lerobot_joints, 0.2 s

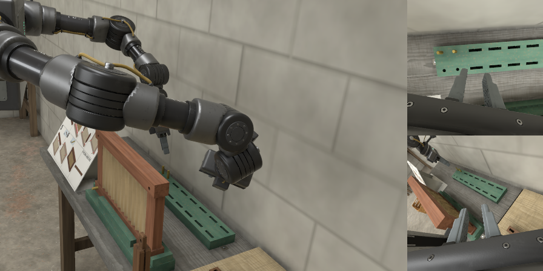R joints 84 59 -99 64 -51 54 -129, 585 -423 351, 18 80 -58, 87 -41 -28, 24. L joints 86 11 -118 81 -55 -13 -23, 596 111 192, 25 -2 -97, -6 -100 0, 28. Torso joints 919. Base. Camera 214 -1238 790, 34 87 -35, 94 -33 10
{"right_j1.pos": 83.7, "right_j2.pos": 59.5, "right_j3.pos": -98.6, "right_j4.pos": 63.5, "right_j5.pos": -51.0, "right_j6.pos": 54.1, "right_j7.pos": -128.5, "right_grip.pos": 22, "left_j1.pos": 86.0, "left_j2.pos": 10.9, "left_j3.pos": -118.0, "left_j4.pos": 81.0, "left_j5.pos": -55.2, "left_j6.pos": -13.2, "left_j7.pos": -22.8, "left_grip.pos": 25, "t1.pos": 918.7, "forward.pos": 0.0, "left.pos": 0.0, "turn_left.pos": 0.0}

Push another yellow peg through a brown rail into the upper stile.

{"right_j1.pos": 83.7, "right_j2.pos": 59.5, "right_j3.pos": -98.6, "right_j4.pos": 63.5, "right_j5.pos": -51.0, "right_j6.pos": 54.2, "right_j7.pos": -128.6, "right_grip.pos": 22, "left_j1.pos": 80.7, "left_j2.pos": 10.7, "left_j3.pos": -118.3, "left_j4.pos": 70.5, "left_j5.pos": -53.6, "left_j6.pos": -13.0, "left_j7.pos": -19.9, "left_grip.pos": 25, "t1.pos": 918.6, "forward.pos": 0.0, "left.pos": 0.0, "turn_left.pos": 0.0}
